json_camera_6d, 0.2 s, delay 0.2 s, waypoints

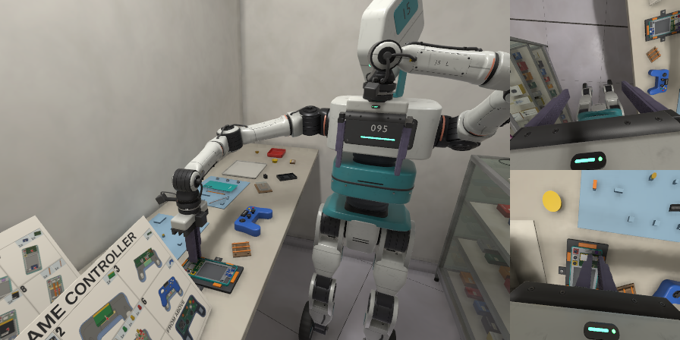R -186 267 865, 1 92 38, 32 -36 87, 14. L 284 -11 706, 1 92 38, -91 -15 38, 128. Base. Camera 611, -1 -92 -38
{"right": {"position": [-0.186, 0.267, 0.865], "rotation": [-0.946, -0.112, 0.304, 0.324, -0.364, 0.873], "gripper": 0.014}, "left": {"position": [0.284, -0.011, 0.706], "rotation": [-0.405, 0.354, -0.843, -0.914, -0.146, 0.379], "gripper": 0.128}, "base": [0.000, 0.000, 0.000]}

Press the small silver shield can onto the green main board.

{"right": {"position": [-0.186, 0.269, 0.866], "rotation": [-0.943, -0.116, 0.311, 0.332, -0.366, 0.869], "gripper": 0.000}, "left": {"position": [0.284, -0.011, 0.706], "rotation": [-0.406, 0.354, -0.843, -0.914, -0.146, 0.379], "gripper": 0.128}, "base": [0.001, 0.000, 0.000]}
